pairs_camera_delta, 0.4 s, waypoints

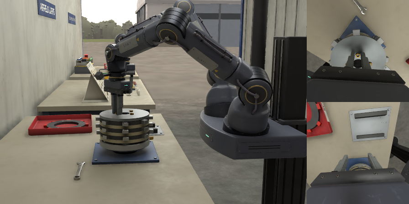R -140 -54 1683, 0 98 17, 99 -2 10, 62. L -140 35 1416, -1 98 18, -68 -13 72, 19. Base. Camera 1289, 0 -98 -18

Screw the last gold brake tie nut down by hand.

R: position x=+0 y=+0 z=+0 | L: position x=+0 y=-1 z=+0 rotation rx=+0.0 ry=-52.9 rz=-9.7 grip=-1 | base forward=+0 left=+0 turn_left=+0.0
